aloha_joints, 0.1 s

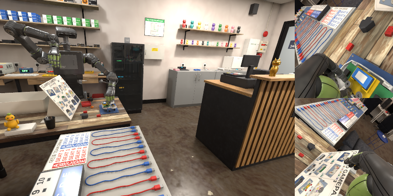R joints 142 24 -114 115 96 -69 87, 424 -44 1107, 0 0 -100, 100 0 0, 96, tips 15 -12 123, 21 106 124, 4 106 125, -13 107 122, -28 104 102. L joints 43 38 -28 73 56 -67 -17, 600 310 804, -1 2 -100, -90 44 2, 5, tips 15 -33 124, 15 -61 125, 6 -44 74, -10 -40 66, -22 -39 59. Torso joints 379. Base. Camera 1747 138 1244, -86 40 -32, 41 91 4
[0.742, 0.656, -0.497, 1.276, 0.982, -1.161, -0.294, 0.05, 0.015, -0.033, 0.124, 0.015, -0.061, 0.125, 0.006, -0.044, 0.074, -0.010, -0.040, 0.066, -0.022, -0.039, 0.059, 2.481, 0.422, -1.985, 2.016, 1.667, -1.199, 1.525, 1.00, 0.015, -0.012, 0.123, 0.021, 0.106, 0.124, 0.004, 0.106, 0.125, -0.013, 0.107, 0.122, -0.028, 0.104, 0.102, 0.379, 0.000, 0.000, 0.000]

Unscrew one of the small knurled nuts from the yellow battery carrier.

[0.788, 0.647, -0.503, 1.184, 1.128, -1.190, -0.557, 0.00, 0.016, -0.038, 0.122, 0.016, -0.055, 0.124, 0.006, -0.044, 0.074, -0.010, -0.040, 0.065, -0.021, -0.039, 0.059, 2.482, 0.424, -1.984, 2.018, 1.668, -1.199, 1.526, 1.00, 0.015, -0.012, 0.123, 0.021, 0.106, 0.124, 0.004, 0.106, 0.125, -0.013, 0.107, 0.122, -0.028, 0.104, 0.102, 0.379, 0.000, 0.000, 0.000]
